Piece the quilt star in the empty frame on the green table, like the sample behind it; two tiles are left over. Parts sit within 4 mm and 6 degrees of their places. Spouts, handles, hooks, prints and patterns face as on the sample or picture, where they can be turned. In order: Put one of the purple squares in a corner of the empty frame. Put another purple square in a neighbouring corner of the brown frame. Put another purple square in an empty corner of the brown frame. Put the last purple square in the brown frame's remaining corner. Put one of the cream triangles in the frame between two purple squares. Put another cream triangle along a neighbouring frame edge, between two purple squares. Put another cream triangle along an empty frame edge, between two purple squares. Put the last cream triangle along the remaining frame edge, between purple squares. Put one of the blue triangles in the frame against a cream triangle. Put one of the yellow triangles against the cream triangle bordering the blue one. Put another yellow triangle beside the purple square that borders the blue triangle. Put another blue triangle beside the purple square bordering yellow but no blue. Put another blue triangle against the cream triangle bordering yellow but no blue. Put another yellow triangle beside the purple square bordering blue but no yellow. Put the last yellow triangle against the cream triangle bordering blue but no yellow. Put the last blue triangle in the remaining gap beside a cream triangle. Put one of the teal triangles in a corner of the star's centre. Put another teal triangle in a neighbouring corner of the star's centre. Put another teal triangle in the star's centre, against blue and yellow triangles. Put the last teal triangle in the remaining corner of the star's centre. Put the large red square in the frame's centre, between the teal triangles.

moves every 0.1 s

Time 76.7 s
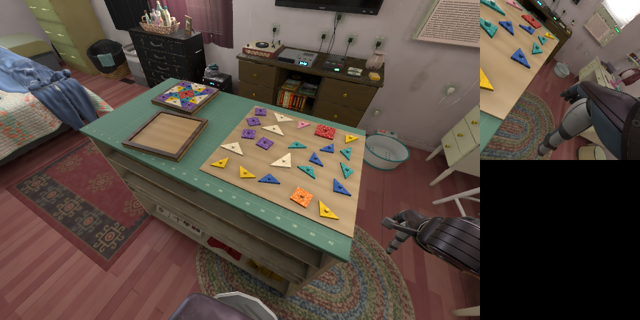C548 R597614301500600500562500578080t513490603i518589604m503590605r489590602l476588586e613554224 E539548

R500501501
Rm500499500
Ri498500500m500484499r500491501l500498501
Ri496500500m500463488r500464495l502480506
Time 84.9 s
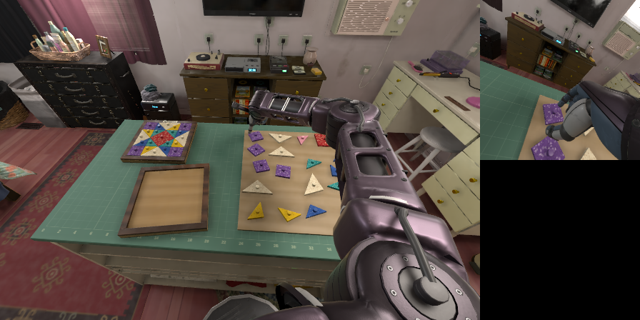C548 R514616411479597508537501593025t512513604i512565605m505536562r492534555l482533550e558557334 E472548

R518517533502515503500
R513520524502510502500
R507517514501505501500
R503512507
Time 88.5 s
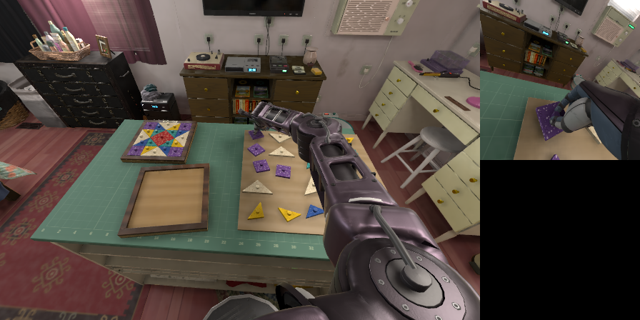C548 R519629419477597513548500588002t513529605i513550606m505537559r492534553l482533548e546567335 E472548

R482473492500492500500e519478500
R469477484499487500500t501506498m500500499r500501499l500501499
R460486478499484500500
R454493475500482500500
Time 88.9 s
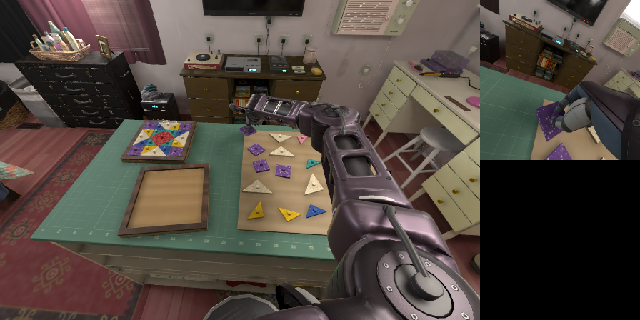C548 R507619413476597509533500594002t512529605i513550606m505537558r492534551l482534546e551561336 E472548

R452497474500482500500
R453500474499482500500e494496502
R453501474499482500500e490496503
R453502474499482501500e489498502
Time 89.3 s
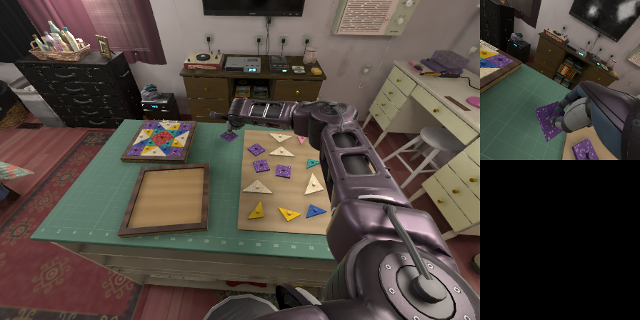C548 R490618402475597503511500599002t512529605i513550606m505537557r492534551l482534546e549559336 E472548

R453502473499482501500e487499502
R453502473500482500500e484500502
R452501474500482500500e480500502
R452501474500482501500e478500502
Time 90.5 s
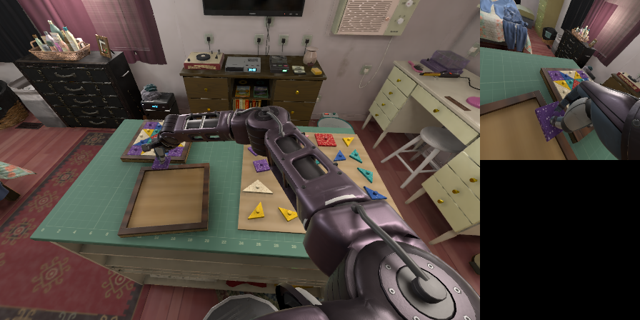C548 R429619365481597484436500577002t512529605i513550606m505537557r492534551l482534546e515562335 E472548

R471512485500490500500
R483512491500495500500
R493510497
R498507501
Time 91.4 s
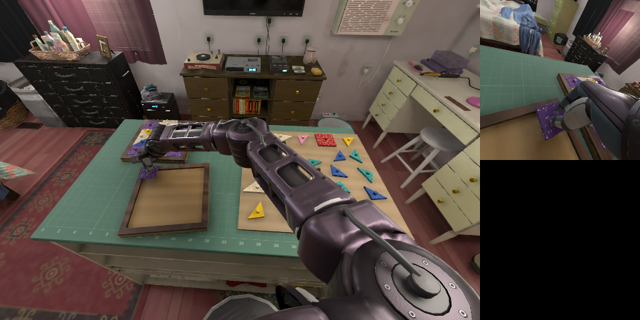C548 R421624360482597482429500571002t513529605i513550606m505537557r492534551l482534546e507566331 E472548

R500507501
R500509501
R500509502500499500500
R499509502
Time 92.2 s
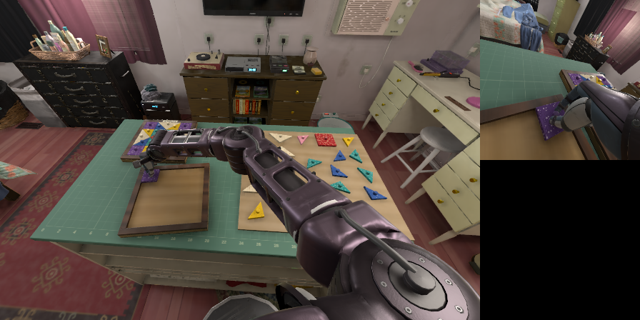C548 R420630361482597482429500570002t513529605i513550606m505537557r492534551l482534546e505570329 E472548

R499505502
R500504502
hold
hold
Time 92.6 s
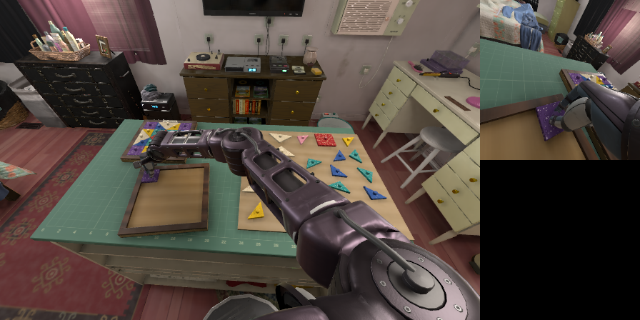C548 R419630361482597482429500570002t514529605i513550606m505537557r492534551l482534546e504570329 E472548

Rt500503499i500497499
Rt499500500i500500501
Rt500498500i500502500
R500502502t500496500i500504500
Rt500490500i499511499m500500501r500500501l500500501
R500500502t499489499i499509499m500500502r500500502
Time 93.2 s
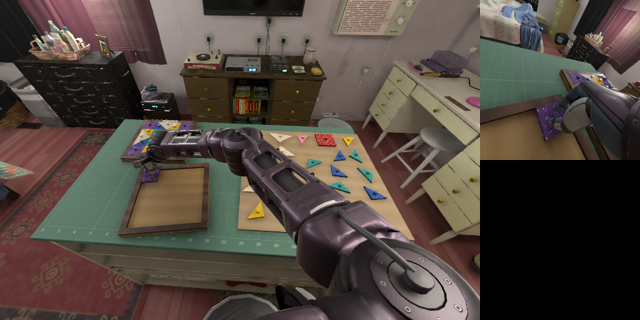C548 R419630361482597482429500570006t513526605i513552606m505537557r492534551l482534546e504570329 E472548

R501493502t499489499r500499502l500500501
R505485503t499495499m500500502r500499502l500500501
R517480507501500499500t500501500m500500502r500500502l500500501
R530480513502500498500m500500502r500500502l500500501e529480515
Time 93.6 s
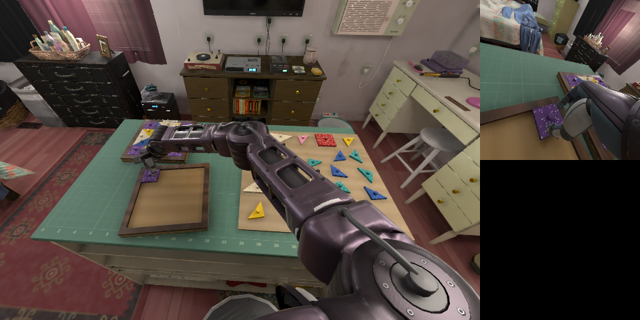C548 R422625362483597483429500570020t513516604i513560605m505536560r492534554l482534548e509567332 E472548

R542485517502500497500t500503500m500500502l500500501
R549490519502500497500i500499500l501499502
R552496520502500497500t500501500
R551499521502500497500
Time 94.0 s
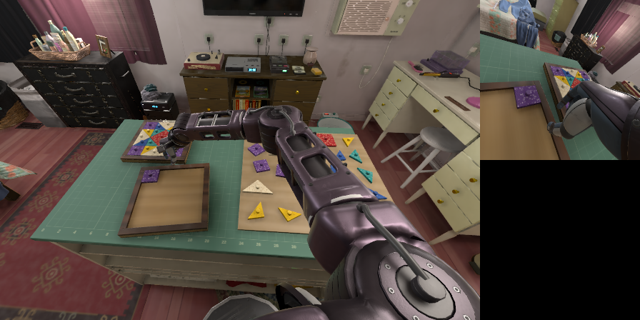C548 R441620369486598487429500570017t513519604i513560605m505536562r492534555l482533550e526561337 E472548

R551501521502500497500e540492503
R552501521502499497500e539492501
R552501520502499497500e538493499
R552502520502500497500
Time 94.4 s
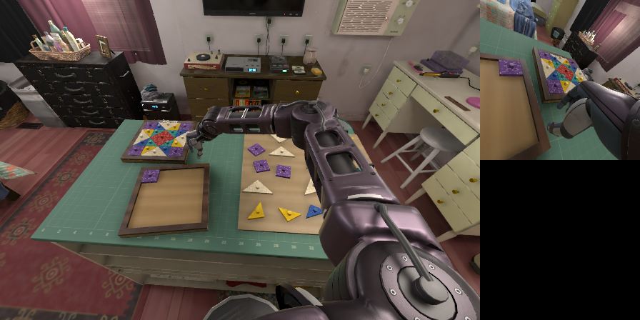C548 R463620377490599490429500570016t513519604i513560605m505536562r492534556l482533550e542559337 E472548

R551502521502500497500
R551501521502500497500
R551501520503500497500
R552502520503500497500
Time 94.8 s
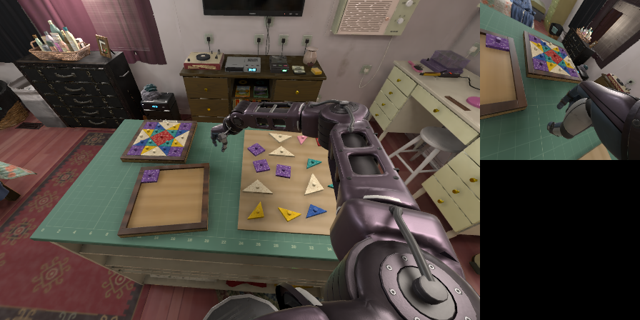C548 R484620385494600494429500570016t513519604i513560605m505536562r492534556l482533550e556558335 E472548

R552502521502500497500e527497491
R551504521502500497500e523497492
R550507520502500498500e521501491
R547510519502500498500e517504492
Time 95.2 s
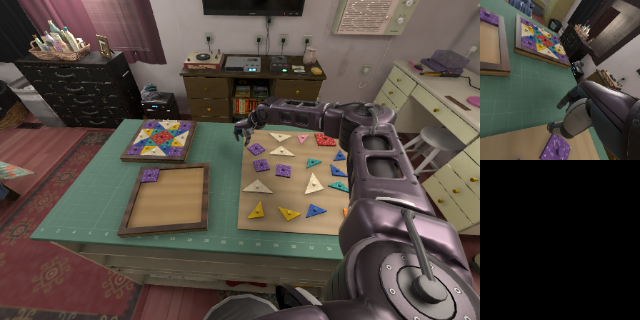C548 R503620392498600497429500570016t513519604i513560605m505536562r492534556l482533550e565558331 E472548

R539514516502500498500
R527517512502500498500
R515516507
R506512504
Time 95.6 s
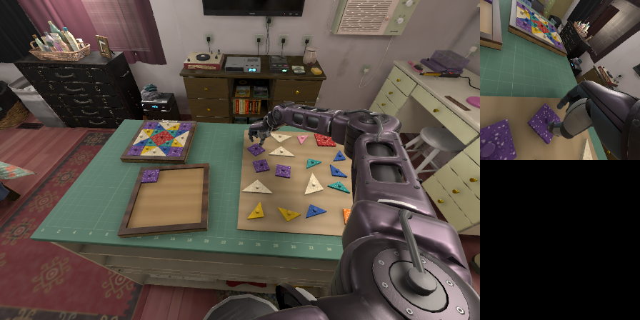C548 R517626397500600500429500570016t513519604i513560605m505536562r492534556l482533550e568562330 E472548

R502507503
R500505502
hold
hold
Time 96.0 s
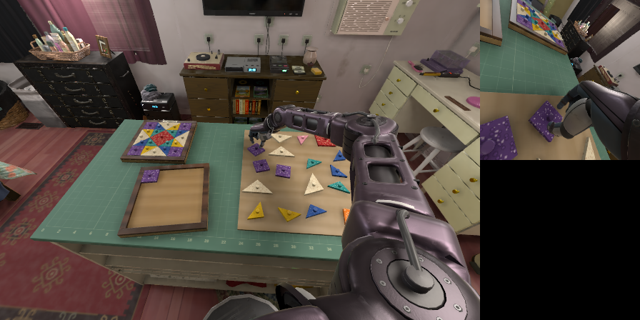C548 R518628398500600500429500570016t513519604i513560605m505536562r492534556l482533550e567563330 E472548

hold
R501508502t500504500i500496500
R501513502
R501513503t500504500i500496500
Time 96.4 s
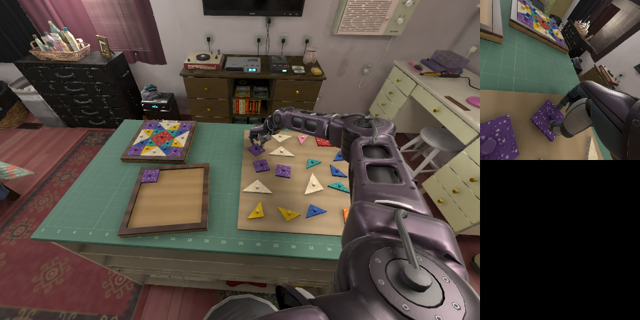C548 R518631398500600500429500570012t513522604i513557605m505536562r492534556l482533550e566564330 E472548

R501510502t500504500i500496500
Ri500496500
Rt499503500i500496500
Rt499504500i500496500
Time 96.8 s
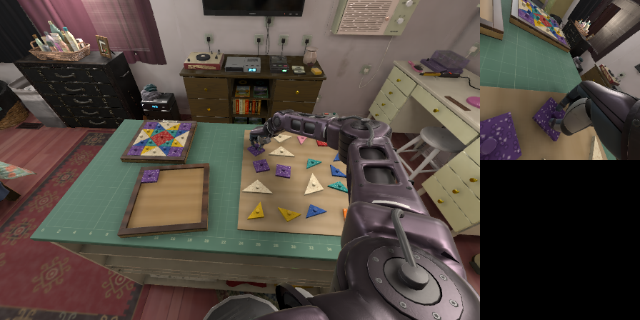C548 R518633398500600500429500570006t513525604i513553605m505536562r492534556l482533550e566565330 E472548

Rt500504500i501496500
Rt500504500i500495500
R500501502t501500500i500499500
R500500502t501504498i501496498m500500499r500500499l500500499
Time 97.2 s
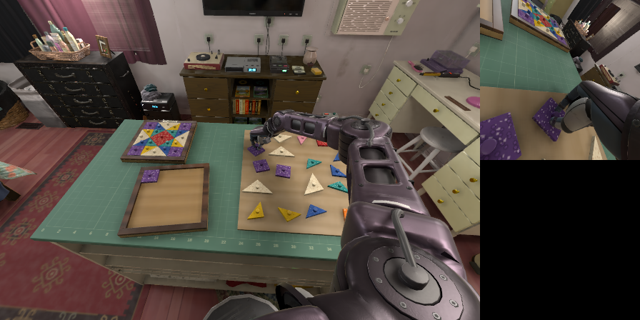C548 R518633398500600500429500570003t512528605i513550606m505536562r492534556l482533550e566565330 E472548

R501498502m500500498r500500498l500500498
R501493502t500506499i501495499m500500497r500500497
R499486501500499500500l500500498
R493478497500495500500m500500498r500500498
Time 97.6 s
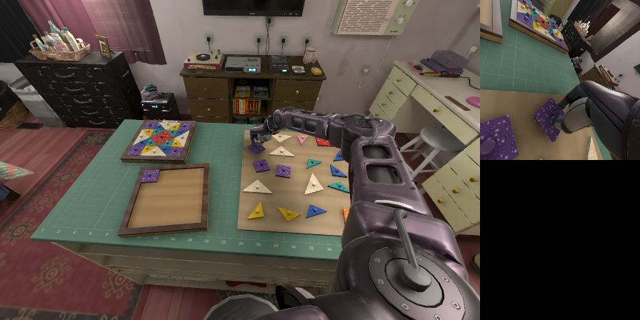C548 R518629398500600500428500570002t513529604i514550606m505537559r492534553l482533548e567563330 E472548

R485474493500490500500m500500498r500501498l500501498
R474478487499486500500
R467485482499483500500e496491503
R462492479499481500500e491494505
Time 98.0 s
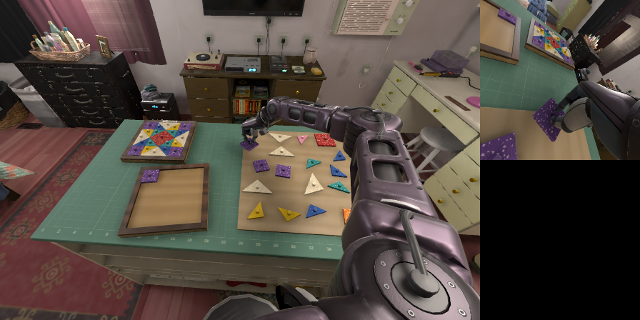C548 R508619392501600500417500555002t513529605i514550606m505537558r492534551l482534546e567559331 E472548

R461496479500481500500
R461499479500481500500
R462501479500481500500
R461502478499481501500
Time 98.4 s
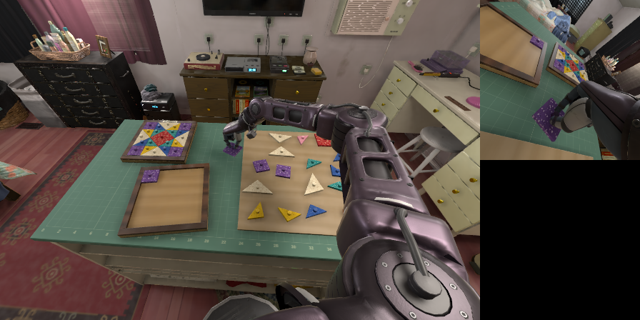C548 R492618382501600501405501530002t513529605i514550606m505537558r492534551l482534546e560560333 E472548

R461502479499482501500
R461502479499482500500e475501507
R461502478500481500500e473501507
R461504479500481500500e473503504
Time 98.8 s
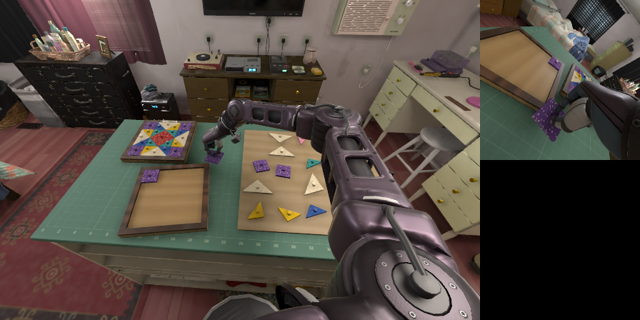C548 R475618373501600500400501504002t513529605i514550606m505537558r492534551l482534546e550562336 E472548

R463508479499482500500e469506504
R468511483499485500500
R475512487500489501500
R485511492500494501500
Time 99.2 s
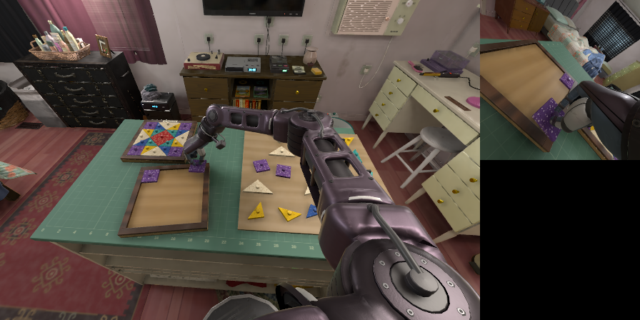C548 R462622364501600500402500482002t513529605i514550606m505537558r492534551l482534546e538565337 E472548

R494510497
R498507501
R500505502500500500500
R500503501
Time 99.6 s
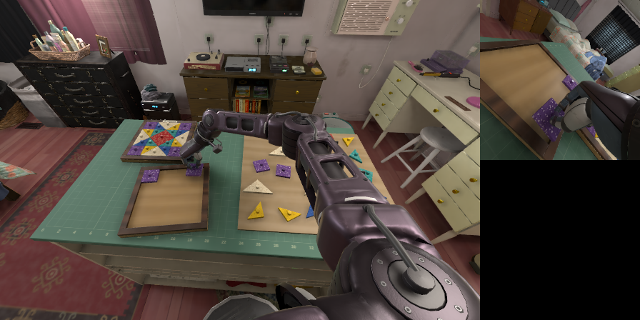C548 R460624363500600500402500480002t513529605i514550606m505537558r492534551l482534546e536567336 E472548

hold
hold
hold
R500504502500496500500
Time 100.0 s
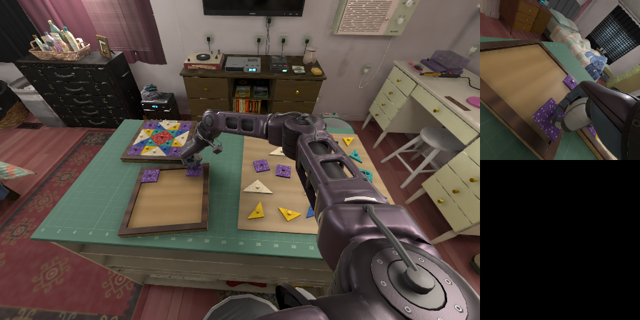C548 R460625363500600500402500480002t513529605i514550606m505537558r492534551l482534546e536567336 E472548

R500507502500493500500
R500509501500492500500
R500509501500493500500
R500509502
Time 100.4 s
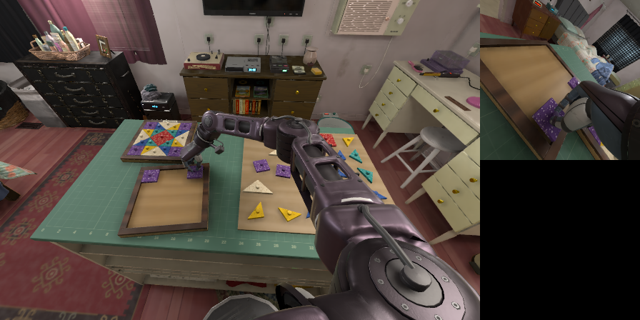C548 R460627363500600500405500470002t513529605i514550606m505537558r492534551l482534546e533569336 E472548

R501509503
R502507504
R503505505
R502505504
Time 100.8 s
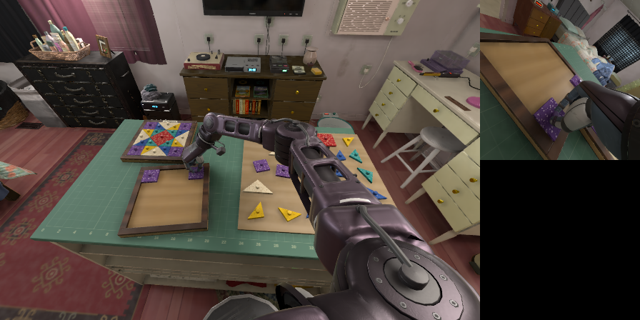C548 R461630364500600500405500469001t513529605i514550606m505537558r492534551l482534546e532571335 E472548

R501506502
hold
hold
R500503502t500503499i500496499
R500502502t500501500i500499500
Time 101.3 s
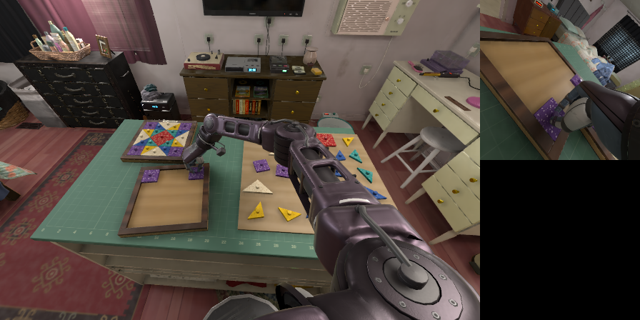C548 R461631364500600500405500469002t513529605i513550606m505537558r492534551l482534546e532571335 E472548

Rt500499500i500501500
Rt500497500i500504500
R501501502t500495500i500506500
R501499502t500491500i499511500m500500502r500500502l500500501
R502492502r500499502
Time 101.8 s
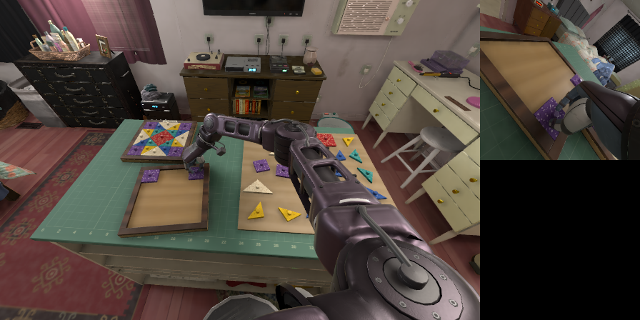C548 R461630364500600500405500469010t513523605i513556606m505537558r492534551l482534546e532571335 E472548

R505485502i499504500r500499503l500500501
R519480505500499500500m500500502r500500502l500500501
R534480508r500500502l500499503e532485502
R546486510499499500500m500500502e538487499
